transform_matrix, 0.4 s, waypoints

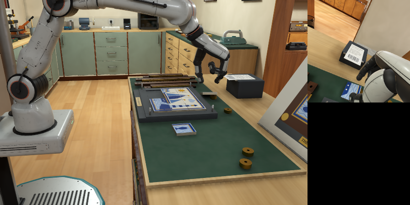R 773 -79 83, 1 16 -99, 99 -11 0, 24, tips 21 35 176, 22 98 178, 8 62 106, -14 57 94, -30 55 85. Base. Camera 428 -999 346, 12 93 -36, 99 -13 1
matrix: 0.106 0.994 0.013 0.773 0.981 -0.107 0.163 -0.079 0.163 -0.004 -0.987 0.083; gripper: 0.024; thumb: 0.021 0.035 0.176; index: 0.022 0.098 0.178; middle: 0.008 0.062 0.106; ring: -0.014 0.057 0.094; little: -0.030 0.055 0.085
base: 0.000 0.000 0.000

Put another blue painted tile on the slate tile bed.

matrix: 0.104 0.994 0.023 0.772 0.976 -0.106 0.188 -0.075 0.189 0.003 -0.982 0.047; gripper: 0.023; thumb: 0.021 0.036 0.176; index: 0.022 0.099 0.178; little: -0.029 0.055 0.085
